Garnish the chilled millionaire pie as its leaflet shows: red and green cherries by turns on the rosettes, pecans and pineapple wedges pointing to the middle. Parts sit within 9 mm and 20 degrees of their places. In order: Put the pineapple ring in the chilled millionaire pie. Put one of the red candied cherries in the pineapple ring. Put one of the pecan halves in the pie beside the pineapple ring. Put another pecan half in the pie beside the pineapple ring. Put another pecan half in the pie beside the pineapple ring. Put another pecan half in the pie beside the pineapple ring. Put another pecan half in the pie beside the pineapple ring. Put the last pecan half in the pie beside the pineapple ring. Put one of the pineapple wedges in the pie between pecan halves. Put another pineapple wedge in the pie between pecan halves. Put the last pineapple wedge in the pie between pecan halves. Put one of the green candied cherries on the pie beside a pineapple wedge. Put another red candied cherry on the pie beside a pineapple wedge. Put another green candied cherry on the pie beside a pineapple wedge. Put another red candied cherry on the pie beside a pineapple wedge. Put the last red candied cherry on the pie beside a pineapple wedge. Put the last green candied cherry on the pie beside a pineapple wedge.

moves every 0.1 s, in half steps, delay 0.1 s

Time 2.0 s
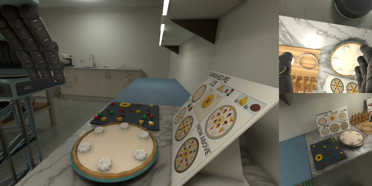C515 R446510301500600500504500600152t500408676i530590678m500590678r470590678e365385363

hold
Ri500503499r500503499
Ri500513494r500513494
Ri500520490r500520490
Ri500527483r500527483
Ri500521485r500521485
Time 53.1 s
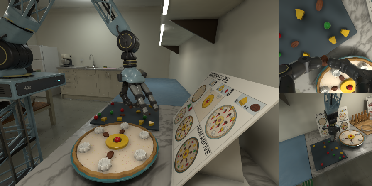C515 R493553382506599492563490423010t500481658i530615665m500514660r470615664e415398410

R513504396499536498500
R510510396499536498500
R512516399500536500500
R512524406498534501500
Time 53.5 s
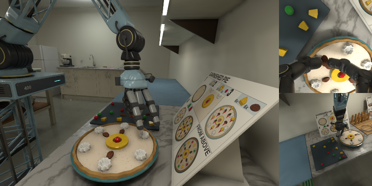C515 R496555360504600491541490409010t500481658i530615665m500514660r470615664e421403403

R509526419498530501500
R506526441499522498500
R504524463499514498500
R502514483
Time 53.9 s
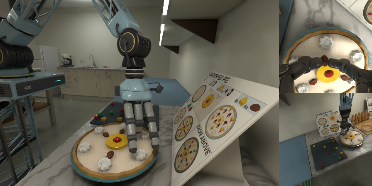C515 R497561347502600490524490403010t500481658i530615665m500514660r470615664e428409398

hold
hold
R498500501
R500502500
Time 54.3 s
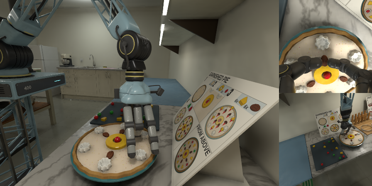C515 R497562346502599490524489403010t500481658i530615665m500514660r470615664e428410398

R500510500
R500518500
R500520500
R500514500500502500500
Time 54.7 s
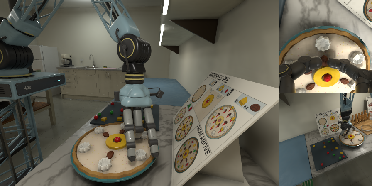C515 R497565346502599490524489403010t500481658i530615665m500514660r470615664e430411398

R498508501
hold
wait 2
R500498500t500501500m500498499
R500496500t500499500m500499500
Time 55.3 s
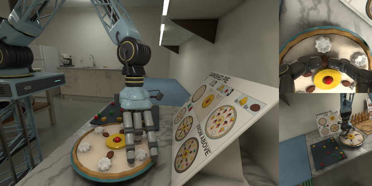C515 R497566346502599490523489403010t500481658i530615665m500514660r470615664e430412398

Rm500501500
R499498498t500499500
R500490500t500498500i500502498m500504500r500502498
R501480502t500495500i500506496m500507500r500506496
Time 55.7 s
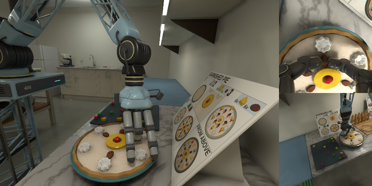C515 R497565346502599490523489403012t500480658i530615665m500515660r470615664e430411398

R505472518500496500500t500494500i500507494m500508500r500507495
R509472536500494500500t500496500i500506495r500506495
R514478561500490500500i500504497r500503497
R519484579500484500500i500503498r500503498
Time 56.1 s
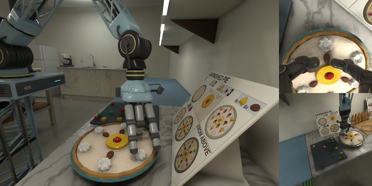C515 R498560351503599490526489404024t500475658i530622659m500523660r470622659e427408402

R522490593500480500500
R524494599500480500500
R525500601500480500500t500501500
R525504601500480500500i500501499
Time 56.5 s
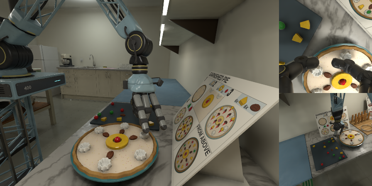C515 R503558371504599490539489409026t500474658i530624658m500523660r470625657e425406411

R526506603501480502500
R526510603501480502500
R524514599500480500500
R523518597500480500500
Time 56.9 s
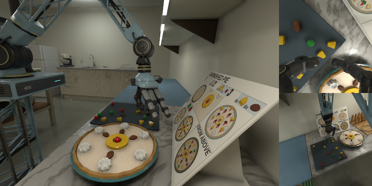C515 R509559393505599491552489415025t500475658i530623658m500523660r470625657e427408421

R521524587502482499500
R518528573502486499500
R512526550502490499500
R508522535500494500500
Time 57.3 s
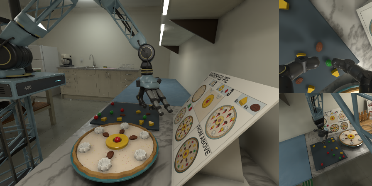C515 R513565410506599492562490422025t500475658i530623658m500523660r470625657e429412427

R503516514500496500500
hold
R499498498
hold
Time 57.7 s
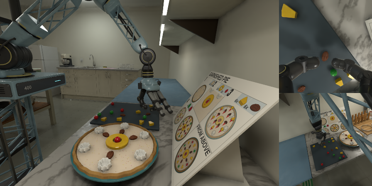C515 R513567413506599492564490424025t500475658i530623658m500523660r470625657e431414428

R500500500500502500500
R499500498500510500500
R498502497500518500500
R498502497500522500500
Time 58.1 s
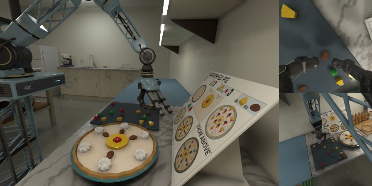C515 R513567413506599491560490421025t500475658i530623658m500523660r470625657e431414429

R498506497500520500500
R500516496500514500500
R499526498
R500526500
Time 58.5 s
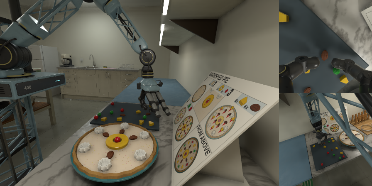C515 R513570412505599491550490414025t500475658i530623658m500523660r470625657e432416431

R500518500
R500508500
hold
R500500500
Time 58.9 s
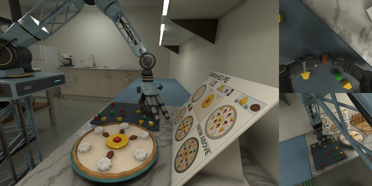C515 R513573412505599491550490414025t500475658i530623658m500523660r470625657e434418431

hold
Rt500502500m500498500
Rt500505500m500495500
Rm500495500
Rt500504500m500495500
Rt500503500m500495500
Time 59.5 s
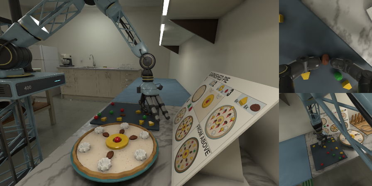C515 R513573412505599491550490414016t500479658i530623658m500519660r470625657e434418431

Rt500503500m500495500
Rt500504500m500495500
Rt500504500m500495500
Rt500500499i500500499m500497498r500498501
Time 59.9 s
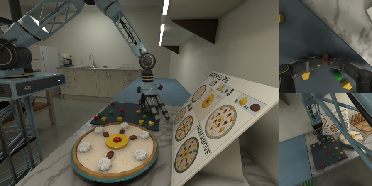C515 R513573412505599491550490414010t500482659i530623658m500515661r470625657e434418431

Ri500499501r500497503
Ri500498501r500495504
Rr500494505
R500498500i500499500m500498499r500497502
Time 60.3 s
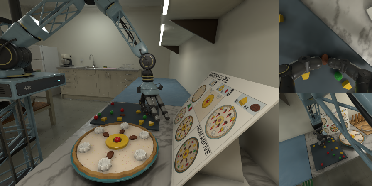C515 R513573412505599491550490414010t500480658i530620661m500514660r470620661e434418431

R500488500i500496503
R498476497
R491464484
R482456469
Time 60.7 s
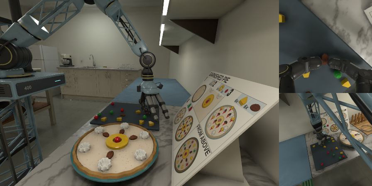C515 R513570412505599491550490414010t500480658i530617663m500514660r470614666e431415430

R467454445500504500500
R455460424
R447470410500504500500
R445476402500506500500
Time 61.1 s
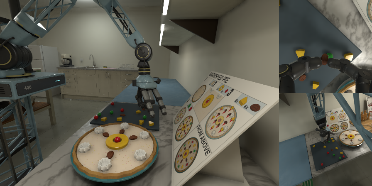C515 R505561399505599491549489413010t500480658i530616664m500514660r470614666e424406422

R444482401
R444486401501504502500
R444492401501504502500
R444494401498506501500
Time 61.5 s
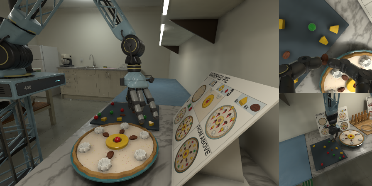C515 R494557378505599491546490412010t500480658i530616664m500514660r470614666e419401410

R442498402498506501500
R442500402
R441506400500504500500
R445508402500506500500
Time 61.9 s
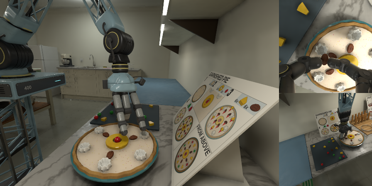C515 R481557357505599491543489410010t500480658i530616664m500514660r470614666e415398399

R450512411498506501500
R456514422498504501500
R465516442
R476516461
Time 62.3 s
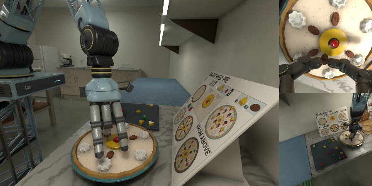C515 R471560337504599490540489409010t500480658i530616664m500514660r470614666e414399389

R487510482
R497504495
hold
hold
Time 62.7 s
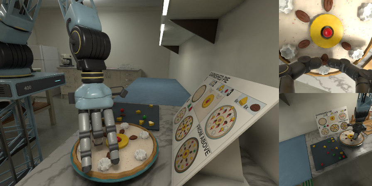C515 R469562335504599490540489409010t500480658i530616664m500514660r470614666e414400387

R499510498
R500518496
R501520497
R500514500
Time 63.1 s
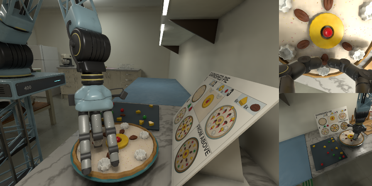C515 R469564334504599490540489409010t500480658i530616664m500514660r470614666e416401386

R498508501
hold
hold
hold
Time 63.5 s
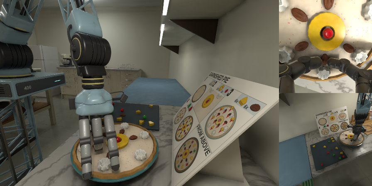C515 R469566334504599490540489409010t500480658i530616664m500514660r470614666e417402385

R500498500m500499500r500503498
R500496500t500501500m500499500r500501500
Rt500499500m500501500
R500498500
R500490500t500498500m500502500r500498502
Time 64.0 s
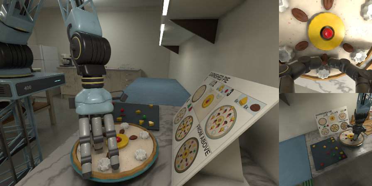C515 R469565334504599490540489409011t500480658i530616664m500515660r470614666e416402386

R500478504500502500500t500496500i500504497m500506500r500505497
R501470522500508500500t500494500i500506495m500508500r500507494
R508472546500514500500t500496500i500507495r500508493
R511478569500524500500i500505496r500505496
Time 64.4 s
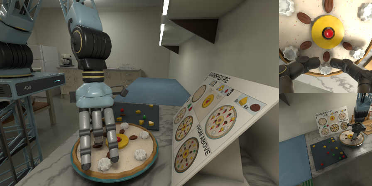C515 R470560339504599490534489407023t500475658i530621660m500522660r470618663e414399391

R512484587500532500500e497490564
R514490598500536500500i500501499r500505496e494490559
R514496602501536502500r500505496e498496561
R517500603501536502500e503502571
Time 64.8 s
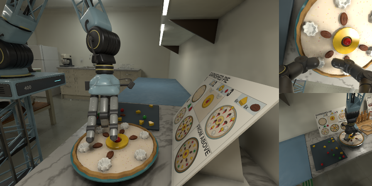C515 R472558359501599489510489401025t500475658i530624657m500523660r470623659e413396404

R517502603500538500500e506504577
R515506604500538500500r500502498
R515510604500538500500
R516514601501536502500
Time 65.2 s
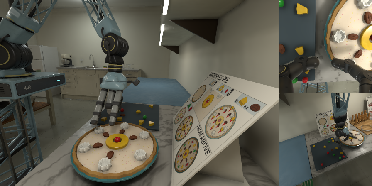C515 R476559384498599489478489403025t500474658i530624657m500523660r470623659e414398421

R516516601500536500500
R514522593500534500500
R510528584500532500500
R508530562500524500500
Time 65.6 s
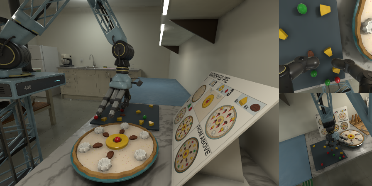C515 R478563401495599490457489410025t500474658i530624657m500523660r470623659e416403436

R507526542502516499500
R504516519
R500506504
hold
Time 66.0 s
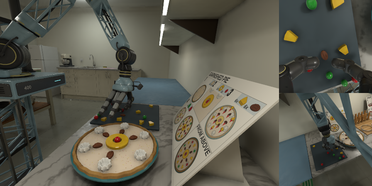C515 R479567406495599491451489414025t500474658i530624657m500523660r470623659e418406440

hold
R500506500500504500500
R500512500500508500500
R499518503500508500500
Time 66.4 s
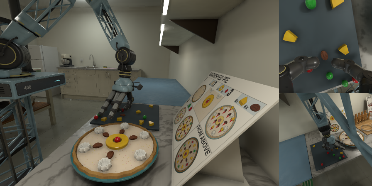C515 R479568406495599491448489415025t500474658i530624657m500523660r470623659e419406440

R498522501
R500522500
R500516500
R500508500
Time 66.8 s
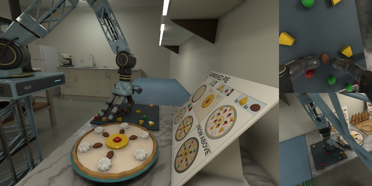C515 R479573407495599491447489416025t500474658i530624657m500523660r470623659e422409440

R499502498
hold
hold
R500500500t500502500m500498500r500502498
Rt500505500m500494500
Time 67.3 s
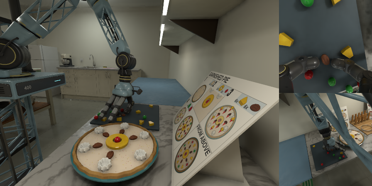C515 R479573407495599491447490416024t500475658i530624657m500523660r470623659e422409440

hold
Rt500504500m500494500
Rt500504500m500494500
Rm500494500
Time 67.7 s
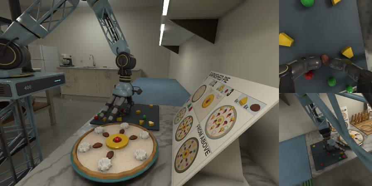C515 R479573407495599491447490416011t500480659i530624657m500514661r470622660e422409440

Rt500504499m500494499
Rt500500499m500498499
Ri500497503m500497498r500501499
Ri500495505r500499500
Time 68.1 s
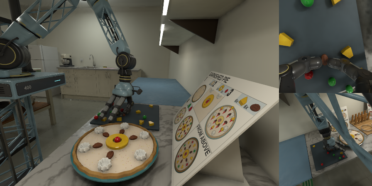C515 R479573407495599491447490416010t500480658i530624658m500514661r470622660e422409440

Rt500501499m500498498r500499501
Ri500498502
R500498500
R500490500
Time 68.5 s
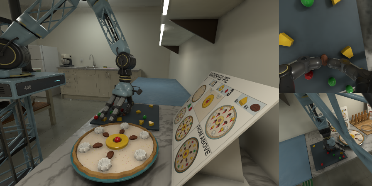C515 R479573407495599491447490416010t500480658i530620661m500513660r470620661e422409440

R499478498r500499500
R501464490
R504454479500502500500
R509448458500504500500r500497502
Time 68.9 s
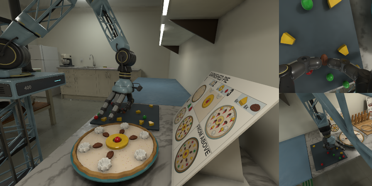C515 R480565404495599491446490416010t500480658i530620662m500513660r470618662e418405439

R512448436501508502500
R517454417501510502500
R520464404498510501500
R519474400498508501500
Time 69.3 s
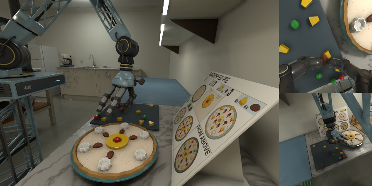C515 R483556388494599491441489420010t500480658i530620662m500513660r470616664e417403432

R520482397500508500500
R521490394500510500500
R522494396500510500500
R523498398499510498500
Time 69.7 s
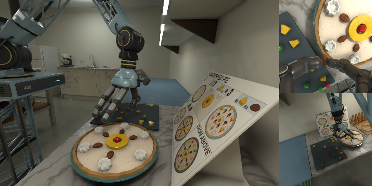C515 R487553366493599492436489424010t500480658i530619662m500513660r470616664e423405421

R522504396499510498500
R519512395500508500500
R519518400500508500500
R517522412499508498500
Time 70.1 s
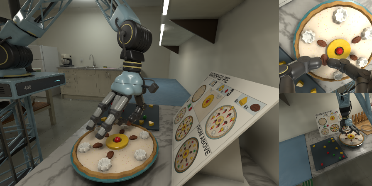C515 R492556342492599493431490429010t500480658i530620662m500513660r470616664e432412409

R515526425499508498500
R509526447
R506524467499504498500
R503512485
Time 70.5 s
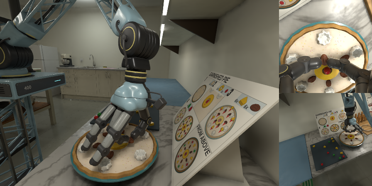C515 R494561332492599493428490431010t500480658i530620662m500513660r470616664e437419402

R502504495
hold
hold
R500510500
R499518498
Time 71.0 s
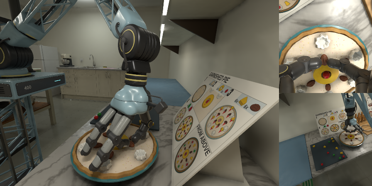C515 R494562332493599493428490432010t500480658i530620662m500513660r470616664e438419401

R501520497
R500514500
R501508502
hold
